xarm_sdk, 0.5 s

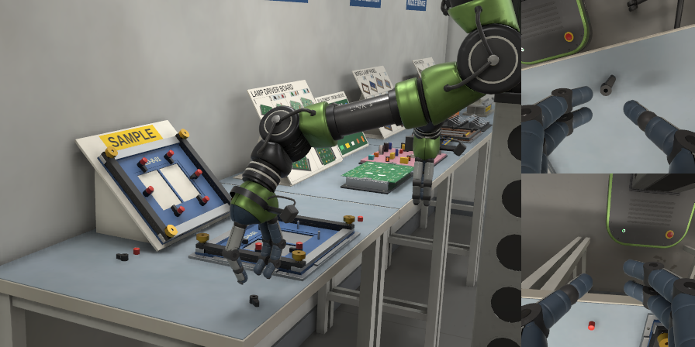R 122 -227 82, 0 0 -100, -17 98 0, 30, tips 0 -24 146, 12 23 147, -12 23 147. L 270 317 51, 0 0 -100, 33 95 0, 30, tips 0 24 146, 12 -23 146, -12 -23 146. Base. Camera -228 1308 468, 43 -88 -22, -89 -45 3
right.set_servo_cartesian([122.0, -227.0, 81.7, 180.0, -0.1, -170.0])
right.set_gripper_position(202)
right.move_thumb(0.0, -24.0, 145.6)
right.move_index(11.5, 23.2, 146.9)
right.move_middle(-11.5, 22.7, 146.7)
left.set_servo_cartesian([270.0, 316.9, 51.5, -179.8, -0.2, 160.9])
left.set_gripper_position(201)
left.move_thumb(0.0, 24.0, 145.6)
left.move_index(11.5, -23.3, 146.4)
left.move_middle(-11.5, -22.6, 146.3)
base.move(0.0, 0.0, 0.0)

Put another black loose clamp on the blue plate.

right.set_servo_cartesian([121.8, -226.9, 81.7, 180.0, -0.1, -170.0])
right.set_gripper_position(200)
right.move_thumb(0.0, -24.1, 145.6)
right.move_index(11.5, 23.3, 146.8)
right.move_middle(-11.5, 22.8, 146.7)
left.set_servo_cartesian([270.7, 316.6, 41.0, -180.0, -0.1, 161.5])
left.set_gripper_position(138)
left.move_thumb(0.0, 19.0, 145.5)
left.move_index(11.5, -19.3, 146.4)
left.move_middle(-11.5, -18.6, 146.3)
base.move(0.0, 0.1, 0.0)
